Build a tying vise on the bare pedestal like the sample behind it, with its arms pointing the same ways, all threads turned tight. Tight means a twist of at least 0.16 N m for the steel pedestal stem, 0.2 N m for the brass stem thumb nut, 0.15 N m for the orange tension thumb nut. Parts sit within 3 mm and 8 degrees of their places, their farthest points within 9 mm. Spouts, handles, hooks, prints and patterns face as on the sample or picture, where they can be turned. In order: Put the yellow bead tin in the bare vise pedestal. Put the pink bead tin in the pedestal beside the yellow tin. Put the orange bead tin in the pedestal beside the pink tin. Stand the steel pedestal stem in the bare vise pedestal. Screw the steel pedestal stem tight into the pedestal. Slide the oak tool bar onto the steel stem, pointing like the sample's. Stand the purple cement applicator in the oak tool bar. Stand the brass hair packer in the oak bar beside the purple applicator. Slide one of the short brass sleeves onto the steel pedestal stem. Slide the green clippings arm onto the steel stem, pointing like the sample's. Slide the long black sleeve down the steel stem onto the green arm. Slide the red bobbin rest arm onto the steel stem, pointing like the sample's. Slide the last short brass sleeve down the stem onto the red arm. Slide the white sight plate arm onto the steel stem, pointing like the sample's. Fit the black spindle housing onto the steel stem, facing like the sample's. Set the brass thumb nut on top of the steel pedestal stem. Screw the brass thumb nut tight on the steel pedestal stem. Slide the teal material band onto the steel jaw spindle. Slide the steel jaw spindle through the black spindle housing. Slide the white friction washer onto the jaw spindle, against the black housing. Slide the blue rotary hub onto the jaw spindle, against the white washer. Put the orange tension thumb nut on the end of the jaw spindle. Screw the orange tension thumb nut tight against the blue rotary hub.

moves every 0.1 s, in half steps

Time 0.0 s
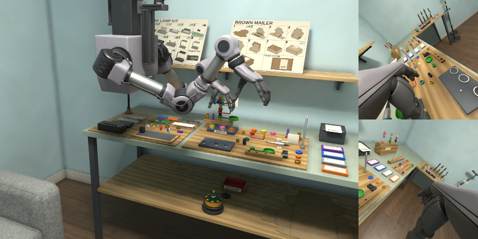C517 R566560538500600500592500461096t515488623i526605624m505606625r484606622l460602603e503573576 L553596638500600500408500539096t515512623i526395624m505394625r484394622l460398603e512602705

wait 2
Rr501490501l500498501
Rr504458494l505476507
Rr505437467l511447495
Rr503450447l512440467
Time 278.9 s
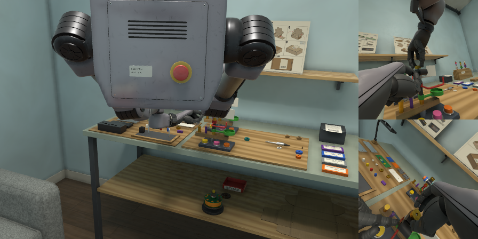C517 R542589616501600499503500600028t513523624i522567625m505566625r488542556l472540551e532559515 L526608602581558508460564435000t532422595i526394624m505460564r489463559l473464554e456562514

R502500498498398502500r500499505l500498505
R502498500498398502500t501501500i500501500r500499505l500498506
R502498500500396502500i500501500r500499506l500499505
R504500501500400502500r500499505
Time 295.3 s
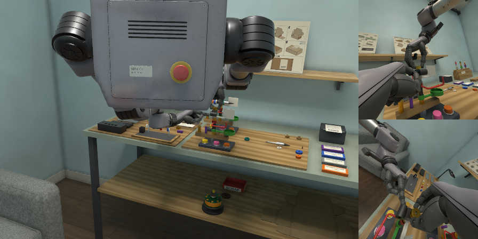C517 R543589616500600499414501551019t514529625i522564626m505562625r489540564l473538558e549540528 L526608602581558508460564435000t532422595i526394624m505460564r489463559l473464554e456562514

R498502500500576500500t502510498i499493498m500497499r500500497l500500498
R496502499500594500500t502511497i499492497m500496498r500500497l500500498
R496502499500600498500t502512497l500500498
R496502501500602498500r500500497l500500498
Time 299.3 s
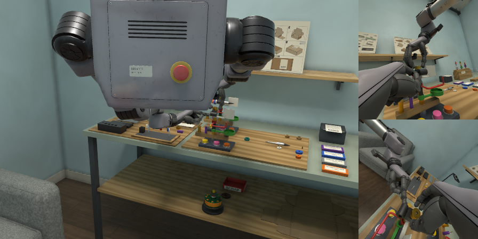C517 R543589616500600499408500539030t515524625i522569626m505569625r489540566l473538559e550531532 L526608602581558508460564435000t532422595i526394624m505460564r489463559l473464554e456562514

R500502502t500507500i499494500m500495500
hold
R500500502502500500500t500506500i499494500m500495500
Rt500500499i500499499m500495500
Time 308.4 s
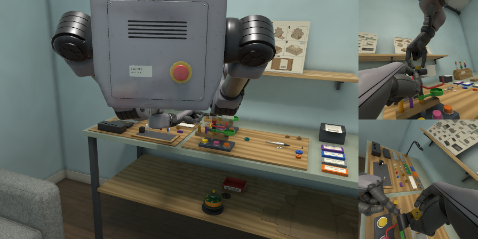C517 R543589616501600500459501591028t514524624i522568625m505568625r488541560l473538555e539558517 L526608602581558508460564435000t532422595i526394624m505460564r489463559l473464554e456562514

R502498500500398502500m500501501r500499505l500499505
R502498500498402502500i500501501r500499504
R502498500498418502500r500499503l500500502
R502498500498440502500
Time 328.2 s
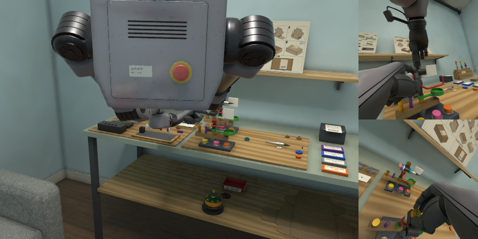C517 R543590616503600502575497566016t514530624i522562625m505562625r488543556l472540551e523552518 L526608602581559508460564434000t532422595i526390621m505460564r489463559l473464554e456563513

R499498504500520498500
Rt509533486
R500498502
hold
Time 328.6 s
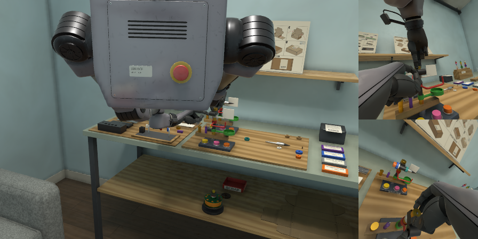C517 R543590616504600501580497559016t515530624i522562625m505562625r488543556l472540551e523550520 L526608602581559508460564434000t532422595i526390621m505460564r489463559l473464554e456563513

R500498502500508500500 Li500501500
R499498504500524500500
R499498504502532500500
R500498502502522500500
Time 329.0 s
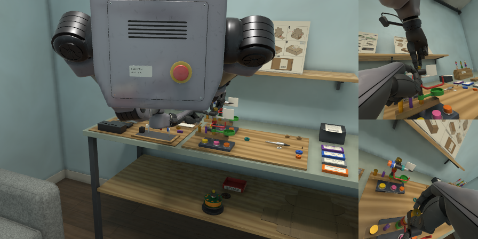C517 R543590616503600501587497549016t515531624i522561625m505562625r488543556l472540551e523546522 L526608602581559508460564434000t532422595i526390621m505460564r489463559l473464554e456563513

hold
Rt507532486
hold
Rt504520493i499490497m500491496
R500496502t501504499i500498499m500498499
R500496502500490500500t500499500i500501500m500501500
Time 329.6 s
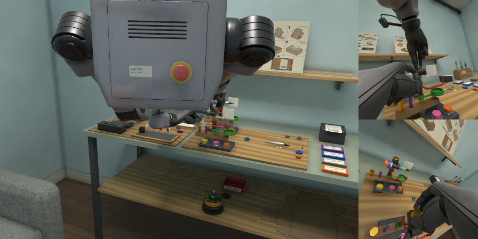C517 R542590616503600501589497545017t515530624i522562625m505563625r488543556l472540551e523545523 L526608602581559508460564434000t532422595i526390621m505460564r489463559l473464554e456563513

R500496502500466500500
R500498500500438500500t501500500i500501500
R500500498500416500500t501500500m500500499
R502500498500400500500t500497500i500504500m500503500
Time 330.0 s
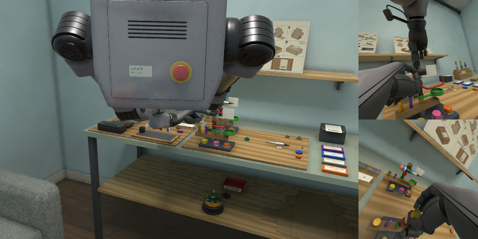C517 R542589617502600502564497577021t516528624i522564625m505564625r488543556l472540551e524555516 L526608602580559508460564434000t532422595i526390621m505460564r489463559l473464554e456563513

R502500498500398500500t500494500i500505500m500506500r500498504l500498503 Li500499500
R504500499500396502500r500499505l500499504
R502500498500396502500t500498500m500502500r500499505l500499504
R502498498500404502500t500501500i500501500r500499505l500499505
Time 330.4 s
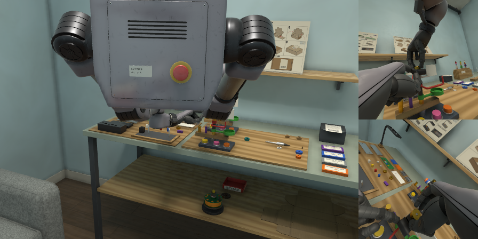C517 R542589616501600503496497600031t516523624i522568625m505570625r488542560l473539554e533561514 L526608602580559508460564434000t532422595i526390621m505460564r489463559l473464554e456563513

R502498498500420502500r500499505
R502498500500446502500r500499504l500499504
R502502498500472502500
hold
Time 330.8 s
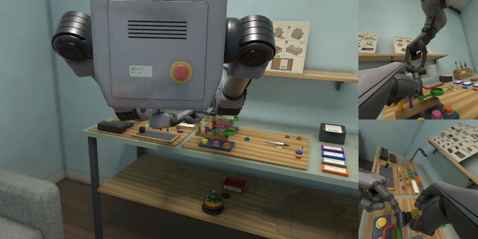C517 R543589616499600503455497589030t516524624i522569625m505569625r489540566l473538559e542558517 L526608602580559508460564434000t532422595i526390621m505460564r489463559l473464554e456563513

R500502498498498500500
hold
hold
R500504500t499503500i500498500m500497500 Li500501500
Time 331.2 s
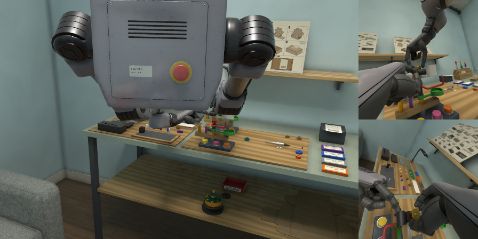C517 R543589616499600503454497589030t516524624i522569625m505569625r489540566l473538560e542558517 L526608602580559508460564434000t532422595i526390621m505460564r489463559l473464554e456563513

Rt499506500i499495500m500495500
R500502500i500496500m500495500
Rt501500500i500496500m500495500
Rt500499500i500496500m500495500
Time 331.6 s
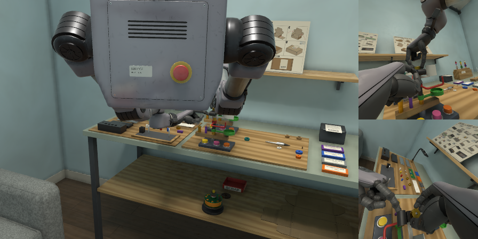C517 R543589616499600502455497589022t515527625i522564625m505564625r489540566l473538560e542558517 L526608602580559508460564434000t532422595i526390621m505460564r489463559l473464554e456563513

Ri500496500m500496500
Rt501510498i500497499m500497498 Li500499500
Rt503527491i499490496m500490495r500500498l500500498
Rt505541482i499483493m500483491r500500497
Rt505542479i498480492m500481490l500500497
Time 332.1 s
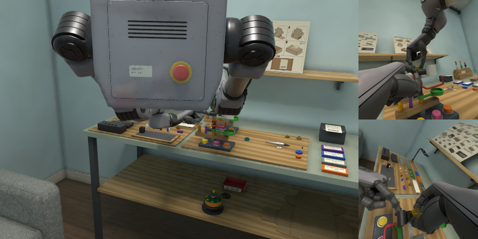C517 R543590616499600502455498589016t515530624i522562625m505561625r489540564l473538558e542558517 L526608602580559508460564434000t532422595i526389621m505460564r489463559l473464554e456563513

Ri498479491m500480489r500500497
Rr500500497l500500498
Rm500480490l500500498 Li500501500
R500500502500506500500t506538481i498481492m500481490r500501497l500500498
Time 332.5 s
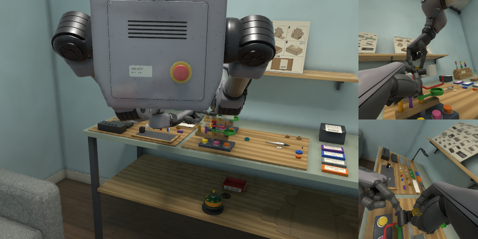C517 R543590616499600502455498589016t514531624i522562625m505561625r489540560l473538556e542558517 L526608602580559508460564434000t532422595i526390621m505460564r489463559l473464554e456563513

R500500502500526500500t505536483i499482493m500483491l500500498
R500500502500548500500t505533485i499483493m500484492r500501497l500501498
R498500502500560500500t505532486i499484494m500485493l500501498
R500500502500556498500t507531487i499485495r500501498l500501498
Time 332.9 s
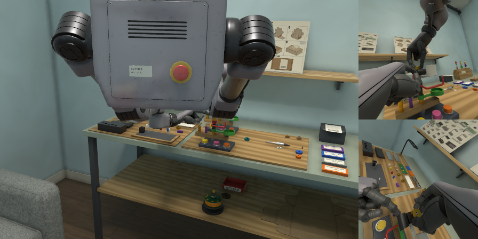C517 R542590616499600502481498598016t511530624i522561624m505561625r488542557l473538553e536560515 L526608602580559508460564434000t532422595i526390621m505460564r489463559l473464554e456563513

R500498502502536498500i499487495
Rt510530488r500501499l500501499
Rm500485493l500501499
Rt511529489i499488496l500501499
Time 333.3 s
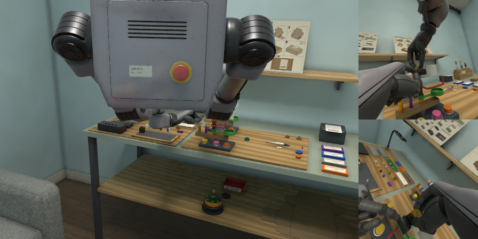C517 R542590616500600503496497600016t511530624i522561624m505561625r488543556l472540551e533561513 L526608602580559508460564434000t532422595i526390621m505460564r489463559l473464554e456563513

R502500502500504500500
R502500502500520500500
R500500502500536500500t509529489m500487494
R500500502500542500500
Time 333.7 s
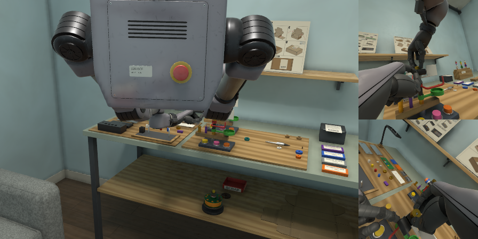C517 R543590616501600503509497600016t513529624i522561625m505561625r488543556l472540551e531561513 L526608602580559508460564434000t532422595i526390621m505460564r489463559l473464554e456563513

R500500502500540500500t509529489
R500500502500526500500
Li500501501
Rt510530488
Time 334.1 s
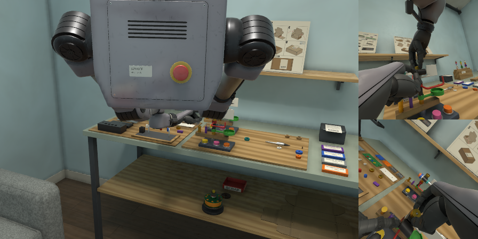C517 R543590616501600502527498596016t513529624i522561625m505561625r488543556l472540551e528560513 L526608602580559508460564434000t532422595i526390621m505460564r489463559l473464554e456563513

hold
R500500502500506500500
R500500502500522500500
R498500502500536498500 Li500500501
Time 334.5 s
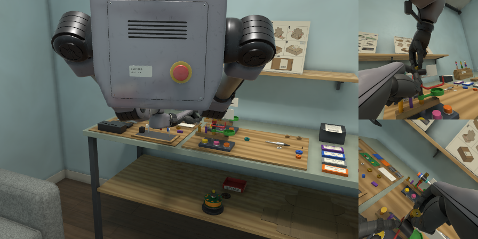C517 R543590616501600502532498595016t513529624i522561625m505561625r488543556l472540551e528559514 L526608602581559508460564434000t532422595i526390622m505460564r489463559l473464554e456563513

R498500502500544498500t510531488i499487495m500486494 Li500499500
R498500502500540500500
R500500502502526500500 Li500501500
Li500499499
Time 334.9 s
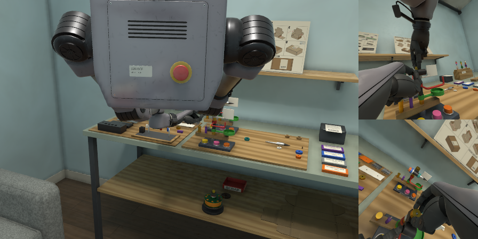C517 R543590616502600502555497584016t513529624i522561625m505561625r488543556l472540551e525557515 L526608602581559508460564434000t532422595i526391623m505460564r489463559l473464554e456563513

R498500502500504500500 Li500498498
Li500498498
Rt511530488i499488495m500487494 Li500498497
R498500502500504500500
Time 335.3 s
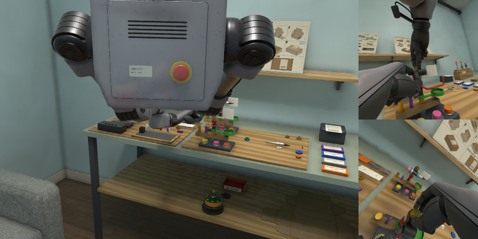C517 R543590616502600502556497583016t514529624i522561625m505561625r488543556l472540551e525557515 L526608602581559508460564434000t532422595i526391623m505460564r489463559l473464554e456563513

R500500502500520500500 Li500498496
R500500502502538500500t511531487i499487495m500486493 Li500498497
R498500502502544500500t510533486i499486495m500485493 Li500499497
R497498504500540500500t510534486i499485495
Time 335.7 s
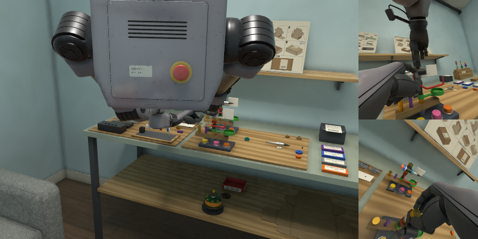C517 R543590616503600502572497570016t515529624i522561625m505561625r488543556l472540551e523553517 L526608602580559508460564434000t532422595i527389618m505460564r489463559l473464554e456563513

R497498504500526500500t510534485 Li500500499
Li500500501
R500500500t506532486i499487495m500484492
Rt501524491i499489496m500485493 Li500500502
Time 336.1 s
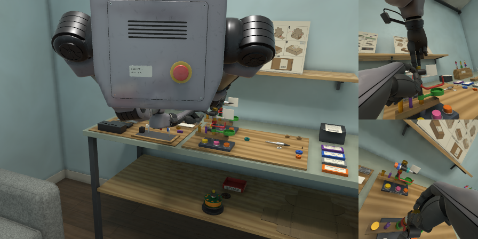C517 R542590617503600501579497562012t523533623i522560625m505562625r488543556l472540551e523550519 L526608602580559508460564434000t532422595i527389618m505460564r489463559l473464554e456563513

R500500500500502500500t499524490i499488495m500484492 Li500501502
R500500500500512500500t498524490i499489495
R500500500500524500500t498524491i499489496m500485493 Li500501501
R500500500500528500500t498524491i499490496 Li500501501
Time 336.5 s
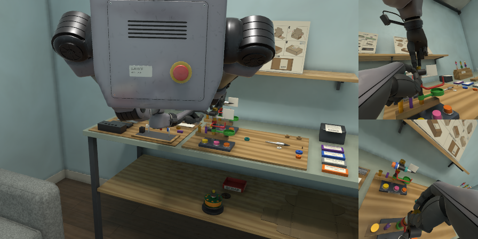C517 R542590617503600501583497555013t521533624i522559624m505562625r488543556l472540551e523548521 L526608602581559508460564434000t532422595i527389620m505460564r489463559l473464554e456563513

R500500498500524500500t499525490i499489496m500484492 Li500502501
R500500498500514500500 Li500502501
Li500502501
hold
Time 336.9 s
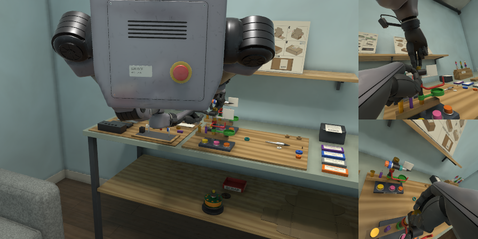C517 R542589617503600501589497546014t518532624i522559624m505563626r488543556l472540551e523544523 L526608602581559508460564434000t532422595i526390621m505460564r489463559l473464554e456563513

Rt500526489i499490496m500482491 Li500501501
Rt500520493i499492497m500486494 Li500501501
Rt500507498i500497499m500495498 Li500500501
R502498498498496500500t501500500i500501500m500499500
R503498496498474500500t500499500m500501500
R503498496500446500500 Li500501500
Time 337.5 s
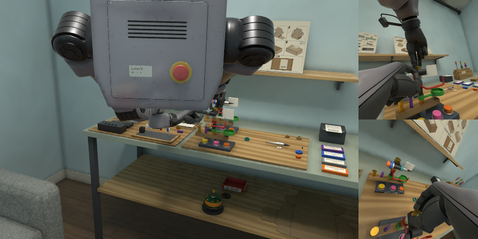C517 R542589617503600500585497552017t519530624i522561625m505564626r488543556l472540551e523546522 L526608602581559508460564434000t532422595i526390622m505460564r489463559l473464554e456563513

R501500496500420500500t500500499i500501500m500501500 Li500502500
R502500498500404500500t499498500i500502500m500503500 Li500501500
R502500498500396502500t498494500i501506500m500505499r500499503l500499502 Li500500499
R504500499502396502500t497493500i501507500r500499505l501498505 Li500499500
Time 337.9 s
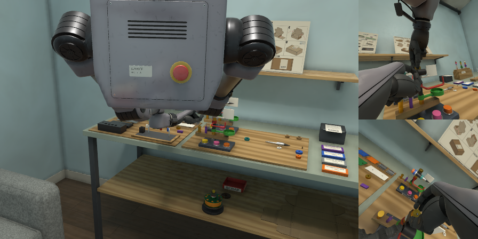C517 R542589616502600501539498592023t518527624i522564625m505568626r488542556l472540551e527558514 L526608602581559508460564434000t532422595i526390621m505460564r489463559l473464554e456563513

R502498498502394502500t497495500i500505500r500499505l501498506
R502498498502398502500t498499500r500499506l500499505 Li500501501
R502496500502414502500t499501500r500499505l500500504 Li500501500
R504496501502434502500m500499500r500499504 Li500500499
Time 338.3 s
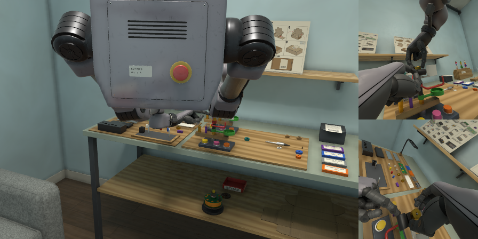C517 R543589616500600502470498595031t515523624i522569625m505570625r489541564l473538558e539559516 L526608602581559508460564434000t532422595i526390621m505460564r489463559l473464554e456563513

R502498500500464502500 Li500501500
hold
R498500498500498500500
hold
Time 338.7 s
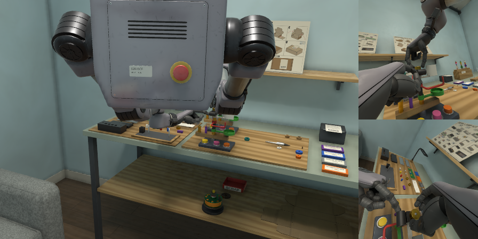C517 R543589616499600502455498589030t515524624i522569625m505569625r489540566l473538559e542557517 L526608602580559508460564434000t532422595i526390621m505460564r489463559l473464554e456563513

hold
R502504500t500501500m500499500
Rt500504500i500497500m500495500
R500504500t500508500i499493500
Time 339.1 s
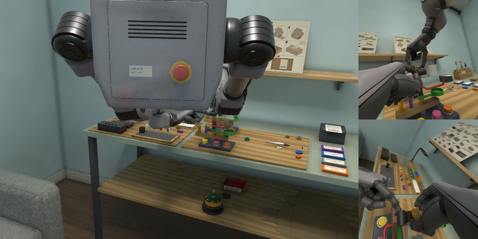C517 R543589616499600502455498589028t515525624i522568625m505567625r489540566l473538559e542558517 L526608602580559508460564434000t532422595i526390621m505460564r489463559l473464554e456563513

Rt500509500i499491500m500495500
Rt500498500i500497500m500495500
Rt500501500i500501500m500498500
Rt502517495i499494498m500494497r500500499l500500499
Rt503534487i499485495m500488494r500500497l500500497
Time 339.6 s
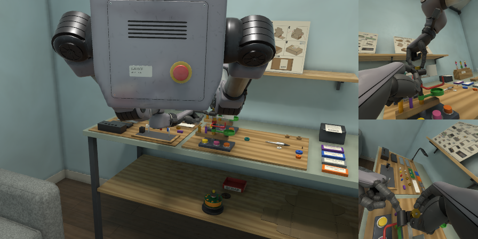C517 R543590616499600502455498589019t515528624i522563625m505562625r489540566l473538559e542558517 L526608602580559508460564434000t532422595i526390621m505460564r489463559l473464554e456563513

Rm500488494
Rt504534485i499484494m500486493r500500497l500500498
Rt506537482i499482493m500484492r500500497l500500498
Rt506541479i498480492m500482491l500500498
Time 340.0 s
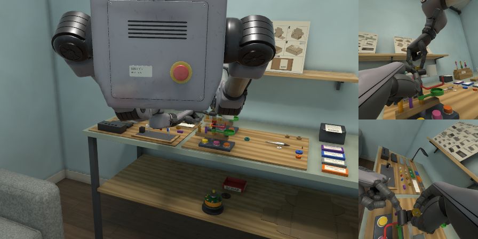C517 R543590616499600502455498589016t514531624i522562625m505561624r489540561l473538555e542558517 L526608602581559508460564434000t532422595i526390621m505460564r489463559l473464554e456563513

Rr500500497l500500498
R500500502500504502500t506540480l500501498
R500500502500524500500t506538481m500483492r500501497l500501498 Li500501501
R498500502500548500500t506536482i499482492m500484492l500501498
